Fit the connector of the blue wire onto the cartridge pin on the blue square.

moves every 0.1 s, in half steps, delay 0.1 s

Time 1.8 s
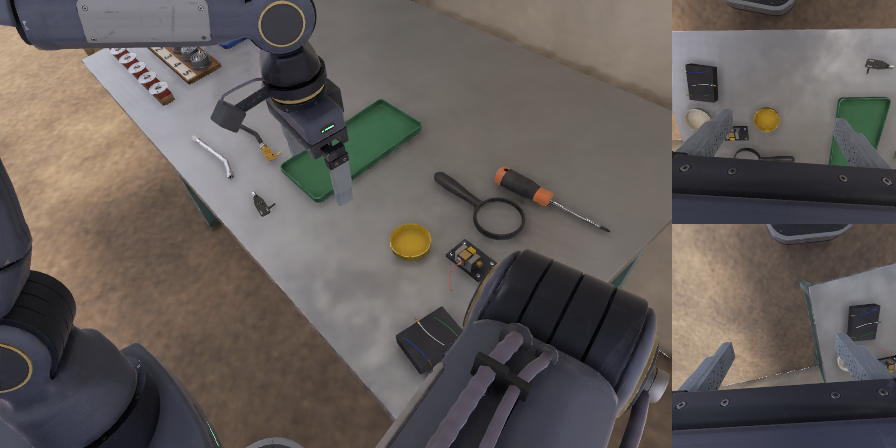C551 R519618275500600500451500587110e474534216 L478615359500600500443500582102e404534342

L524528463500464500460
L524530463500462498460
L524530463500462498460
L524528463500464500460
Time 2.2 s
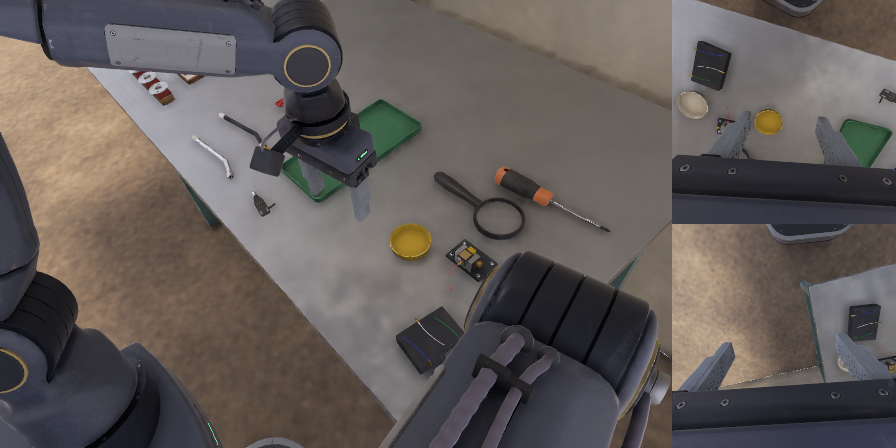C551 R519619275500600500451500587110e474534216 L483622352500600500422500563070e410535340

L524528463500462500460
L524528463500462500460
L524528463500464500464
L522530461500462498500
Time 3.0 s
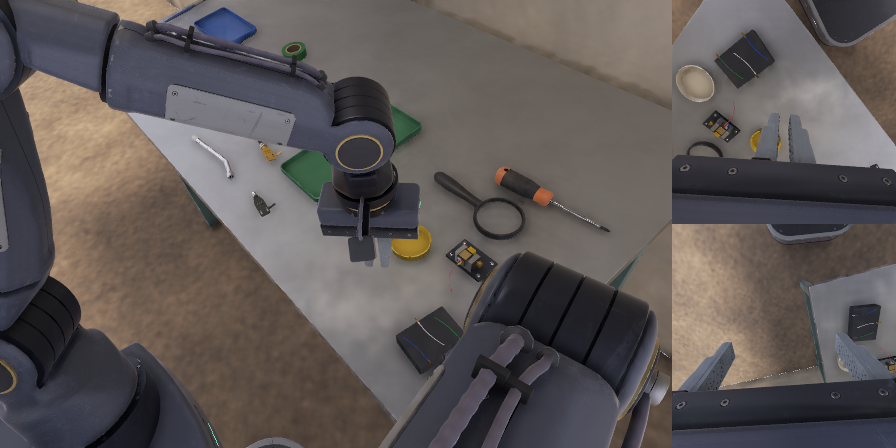C551 R519618275500600500451500587110e474534216 L494635336499600500401499512010e425538334

L522528461500464498500
L522528461500464500500
L522530459500462500500
L522532459500462498500
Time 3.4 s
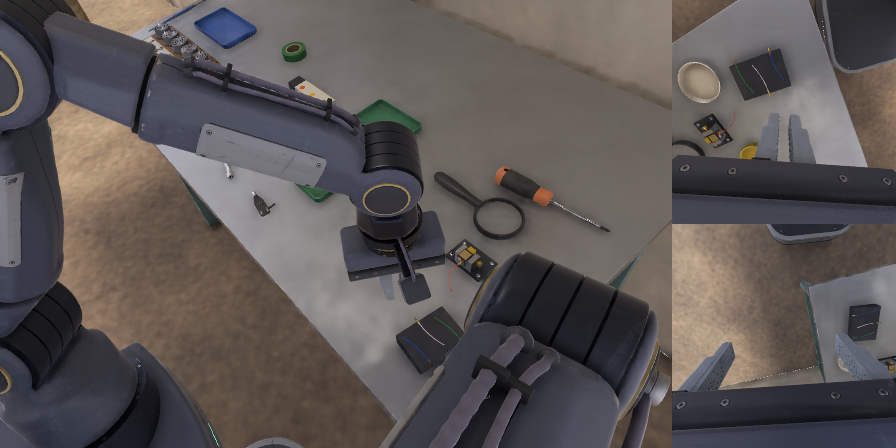C551 R519618275500600500451500587110e474534216 L499641327499600500401499484010e432540328

L520536459500464498500
L522544461498464500500
L519552464498468500500
L514558474500476500500
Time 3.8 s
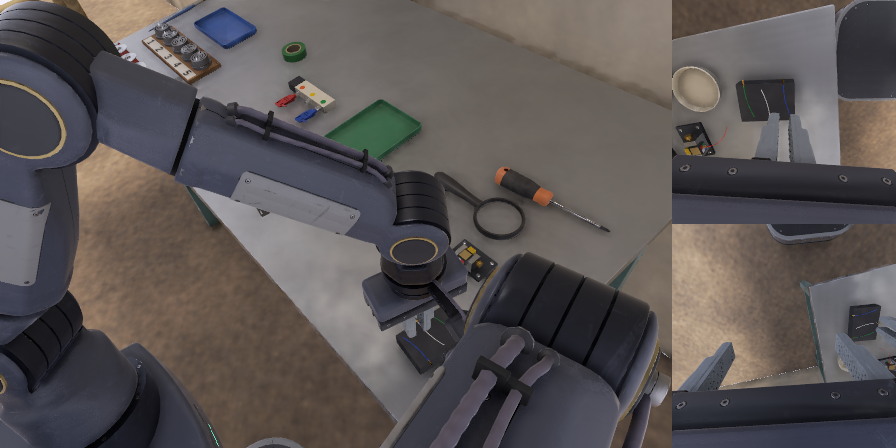C551 R519618275500600500451500587110e474534216 L505650318499600500409499458010e441544321

L507552483500486498500
L503538492500494498500
L498522498
hold
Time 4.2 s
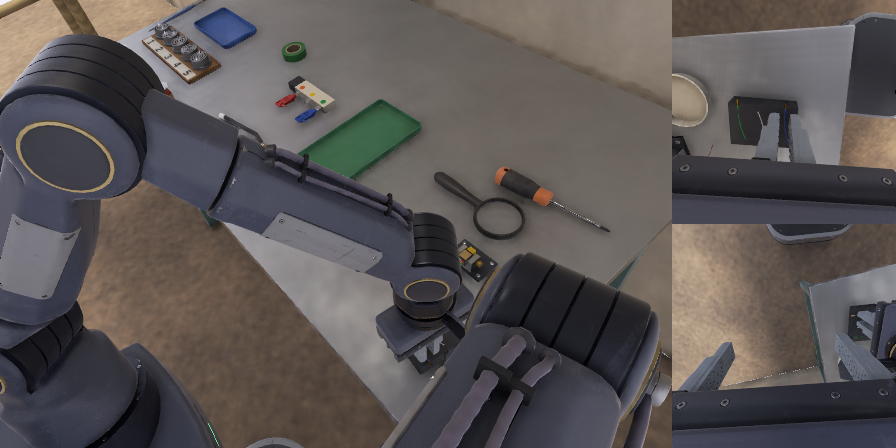C551 R519619275500600500451500587110e474534216 L506661315500600500414500449010e447549317

L498500502
hold
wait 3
L496498499
hold
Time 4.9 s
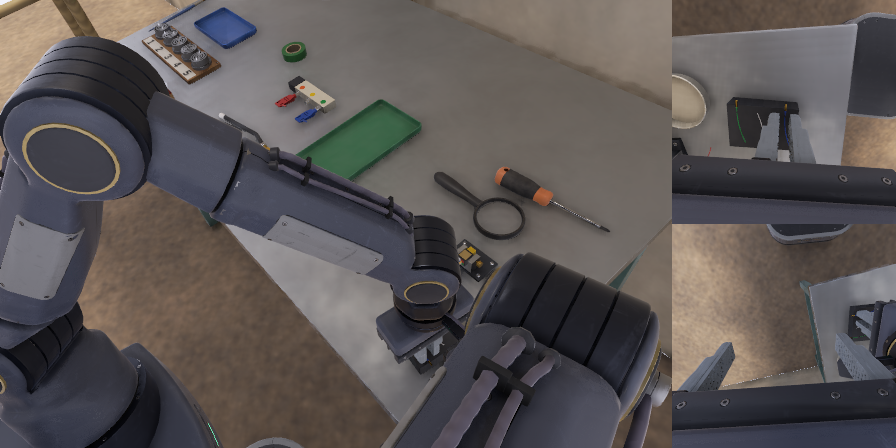C551 R519619275500600500451500587110e474534216 L506661315500600500414500449010e448550317

hold
hold
L496506501
L494512501
L494514501
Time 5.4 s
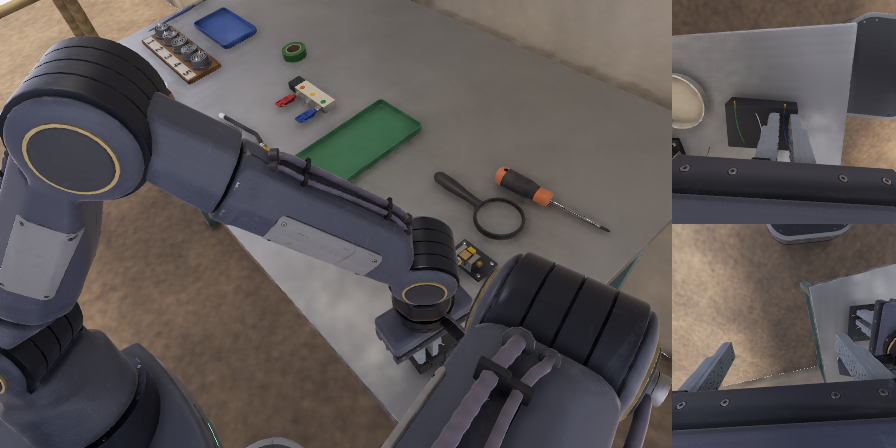C551 R519619275500600500451500587110e474534216 L506662316500600500414500449010e448550317

L496512501
L498508502
L498504500
L498502500
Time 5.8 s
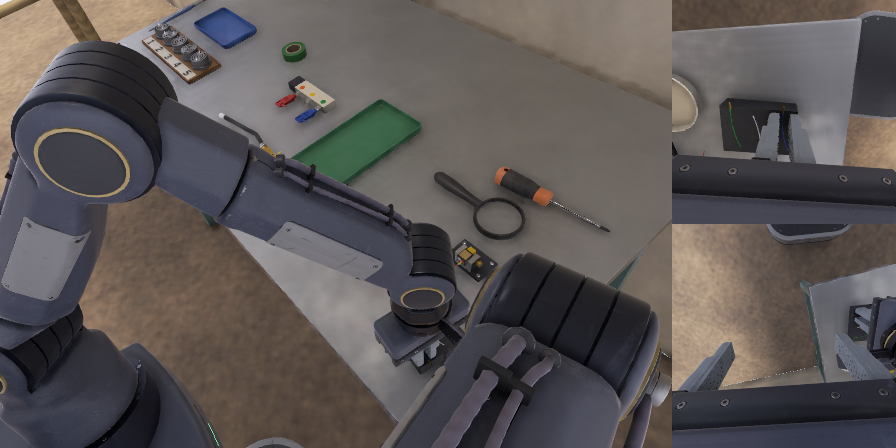C551 R519619275500600500451500587110e474534216 L505665316500600500414500449010e449551317

hold
hold
L498500500500500500497
hold
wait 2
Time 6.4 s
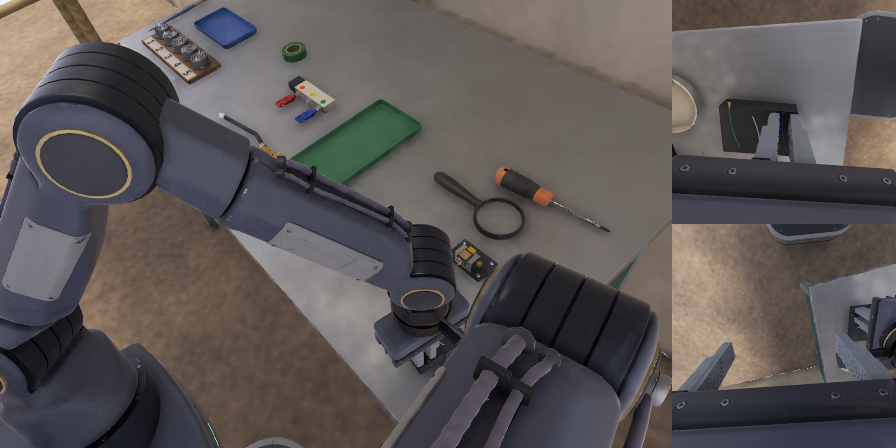C551 R519619275500600500451500587110e474534216 L505665316500600500414500449010e449551317

L498498500500500500497
hold
L498496500
L498490500
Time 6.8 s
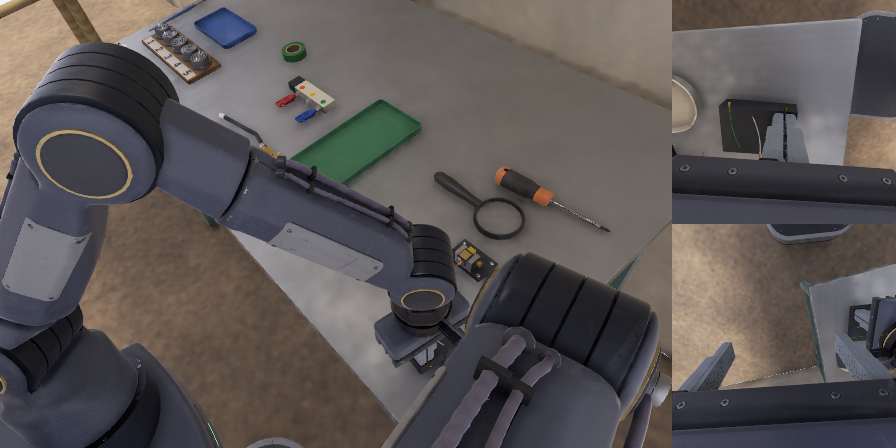C551 R519619275500600500451500587110e474534216 L505665316500600500414500449001e449551317

L498482500
L498472502500500500508
L498474502
hold
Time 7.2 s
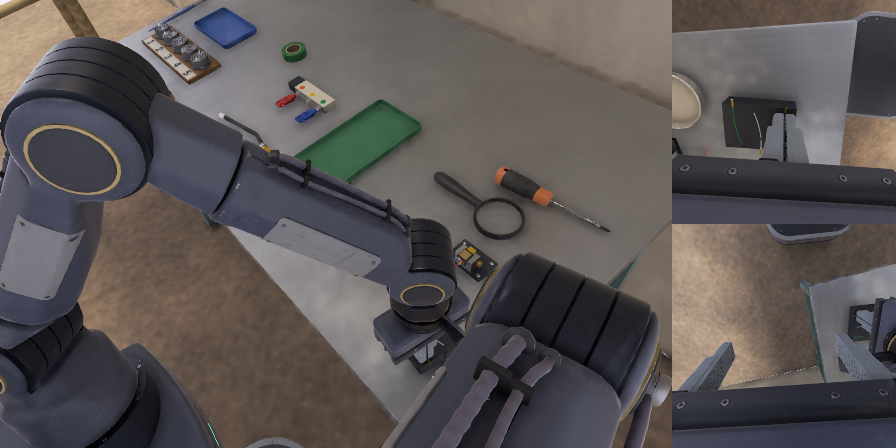C551 R519619275500600500451500587110e474534216 L505661316500600500414500449001e448550317

hold
L500498500
hold
hold
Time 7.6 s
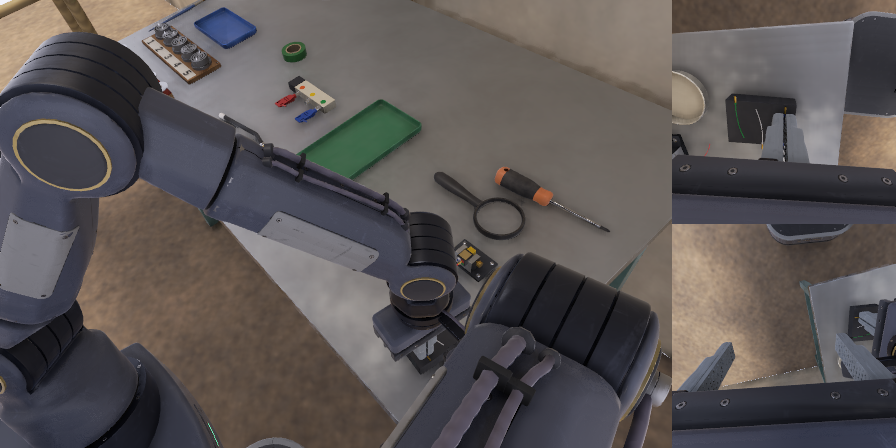C551 R519619275500600500451500587110e474534216 L506660316500600500414500449002e447549317

hold
L497488506498492502500
L496480512497484506500
L497482520495476509500
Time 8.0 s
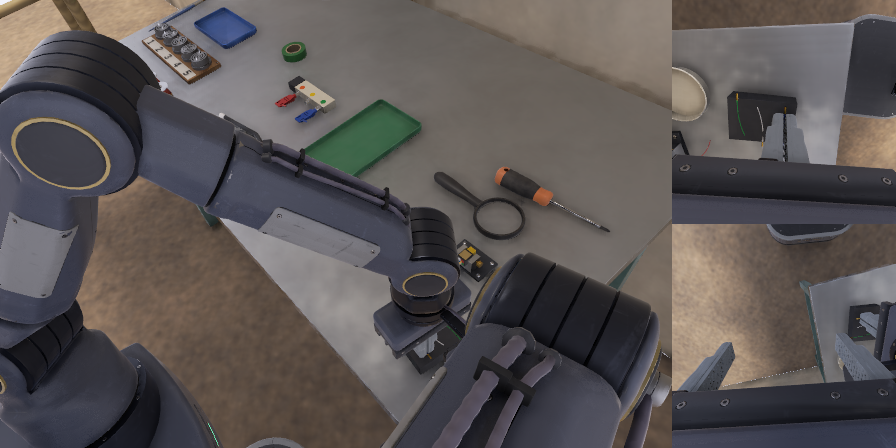C551 R519619275500600500451500587110e474534216 L506658316499600499416498446002e447549317

L498490524492470511500
L500496526490466513500
L500498526488466512500
L500498526488466510500
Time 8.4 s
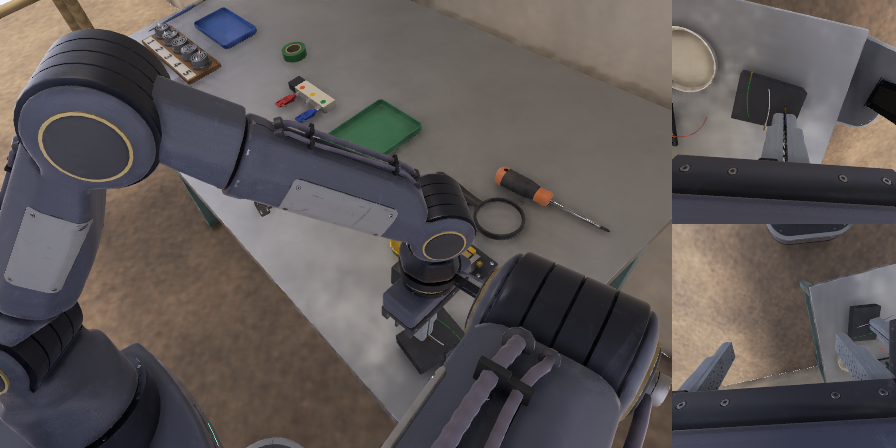C551 R519619275500600500451500587110e474534216 L506657322491599492431488429002e448551320

L498500526488466510500e509518536
L498500526486466510500e507518537
L500500526487466508500
L500498524487466506500
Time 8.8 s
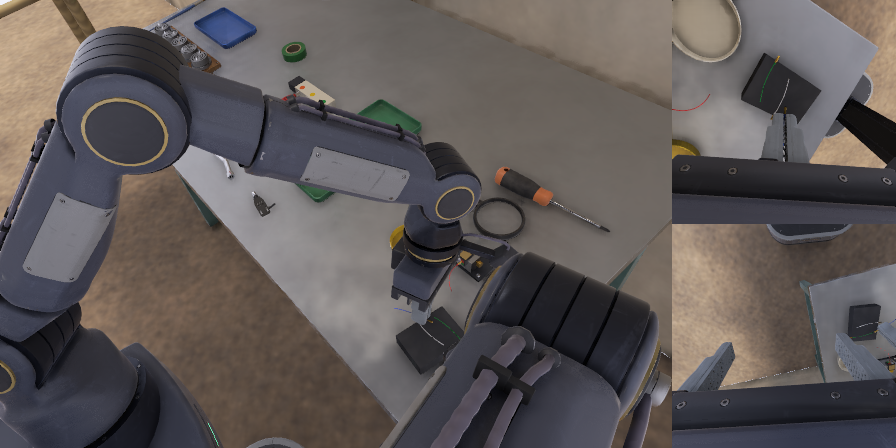C551 R519619275500600500451500587110e474534216 L506657327487597479452476416002e450554327

L502498525485464506500
L502500525483464506500
L502500525483466506500
L502498525485468504500
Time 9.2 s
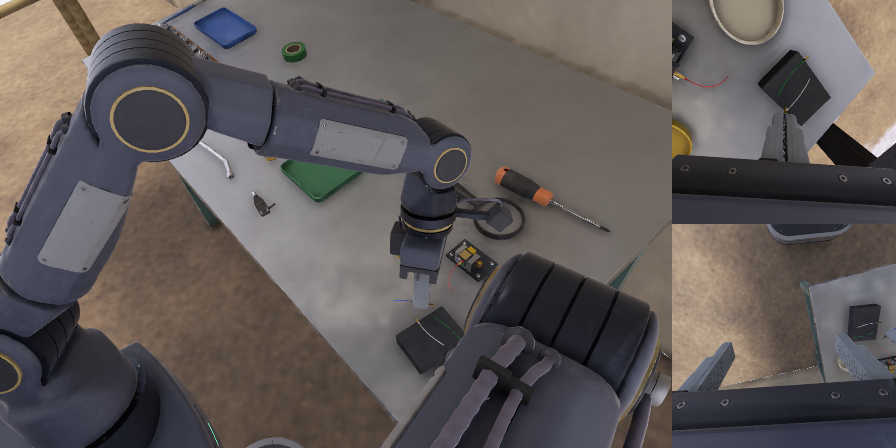C551 R519619275500600500451500587110e474534216 L507657333490593465477464410002e450558334

L502498525486466502500
L502500525484464502500
L502500525484466500500
L504498525484466500500
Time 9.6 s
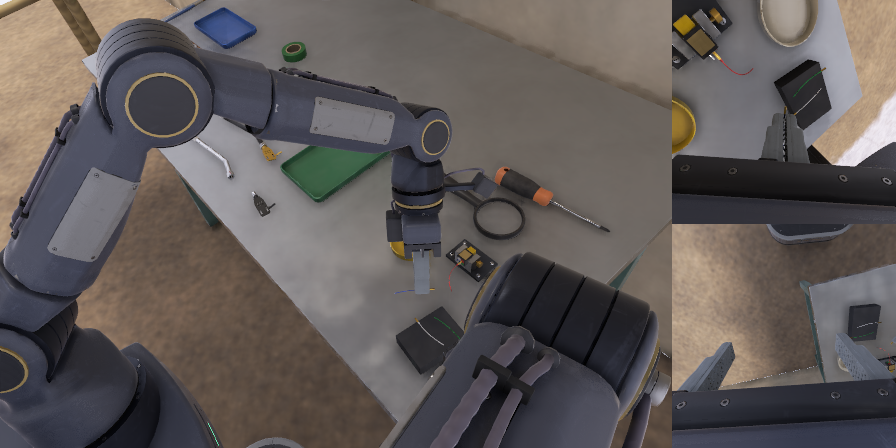C551 R519618275500600500451500587110e474534216 L508657338498588453501453412002e449560341

L505498523484466498500
L505500523484466498500
L503500523484466496500
L504498525484466496500
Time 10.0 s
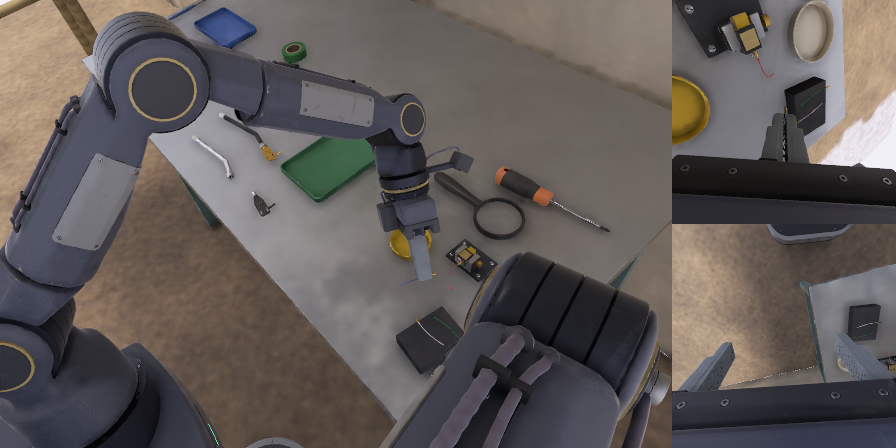C551 R519618275500600500451500587110e474534216 L509657343513582444522443421002e446561348

L506498525485466494500
L509502524485466492500
L511508520487466492500
L516516515489470494490
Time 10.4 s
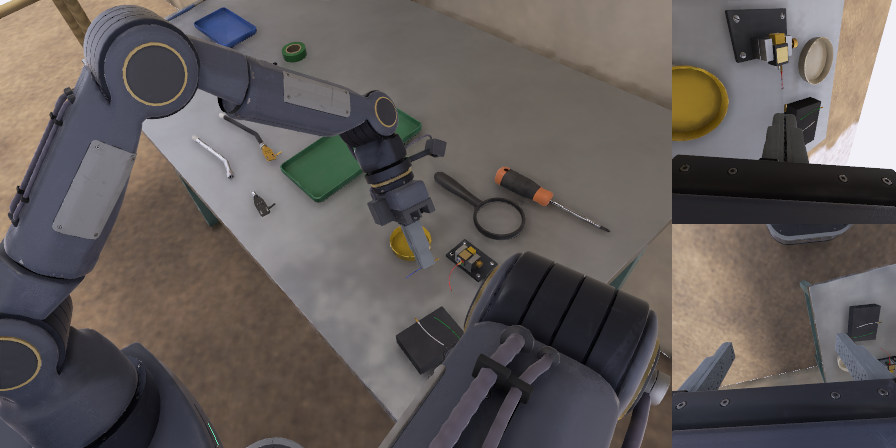C551 R519618275500600500451500587110e474534216 L511657349531574441538433436001e441562354

L521522505491478495500
L521526497495486495500
L518522491
L509512491
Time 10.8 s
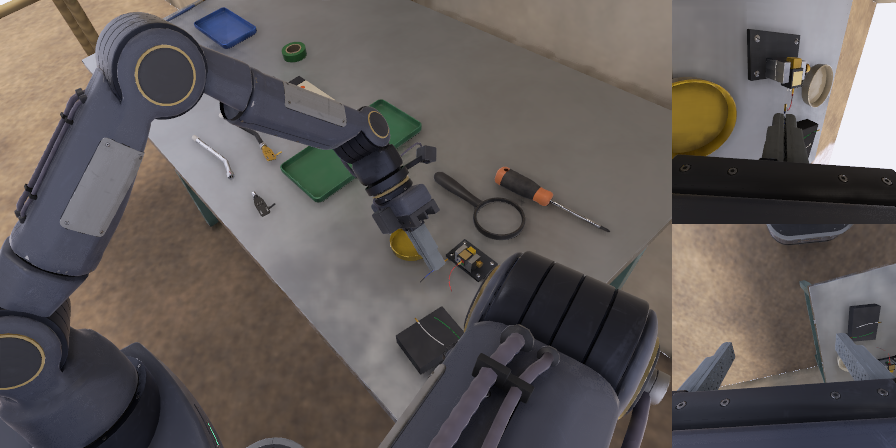C551 R519619275500600500451500587110e474534216 L515663350542570442544428446001e441566358

hold
hold
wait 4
L500500498
L503500496500498498500
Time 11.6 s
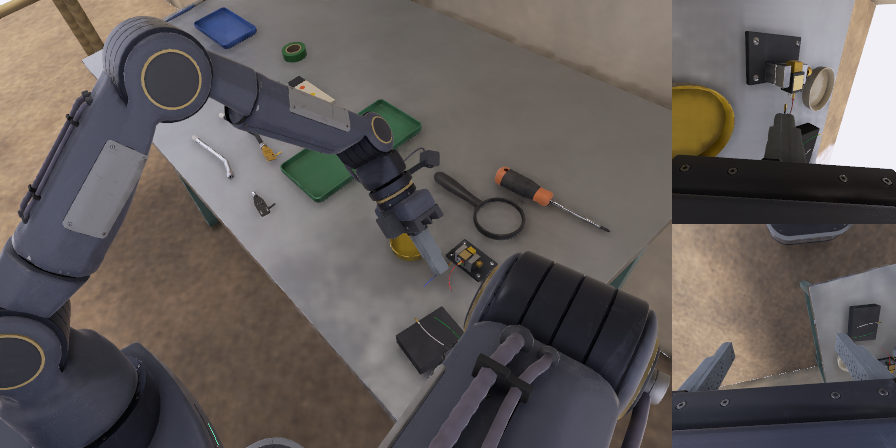C551 R519618275500600500451500587110e474534216 L516664349542570442544428446000e442567358

L505502497502498498500
L505502497502498498500
hold
hold
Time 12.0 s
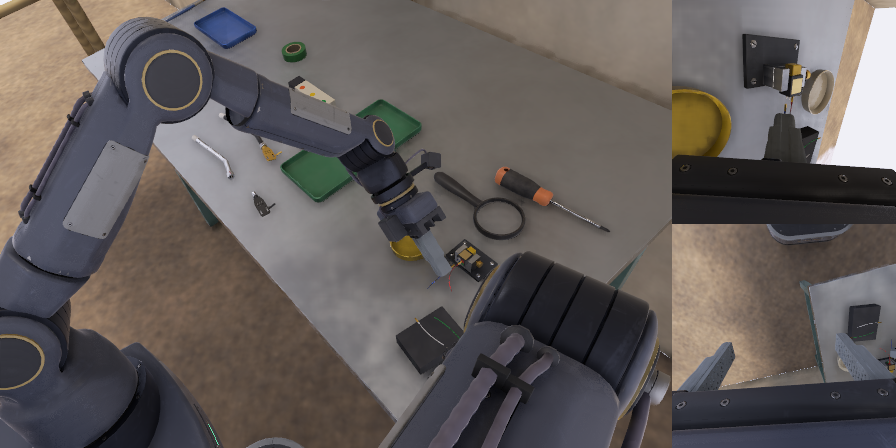C551 R519618275500600500451500587110e474534216 L518664348544570443544428446000e443567358

L500498500
L502498500
hold
L500498502
L500498502
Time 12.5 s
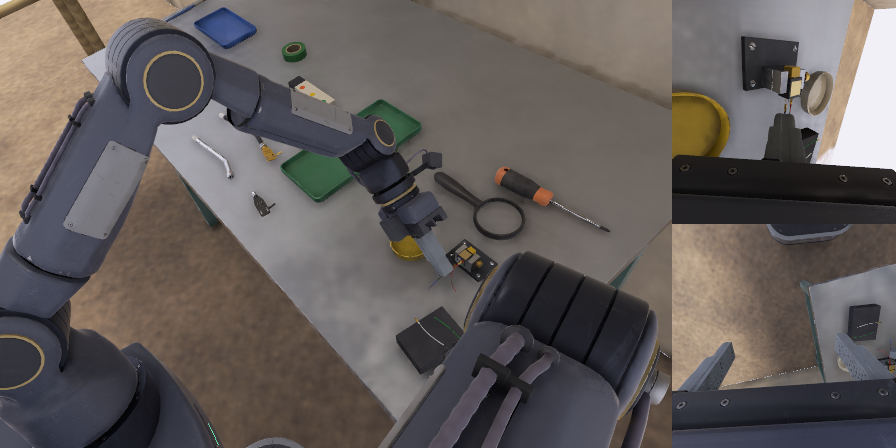C551 R519618275500600500451500587110e474534216 L518664349544570443544428446000e443567358

hold
L500500500
hold
L500498500
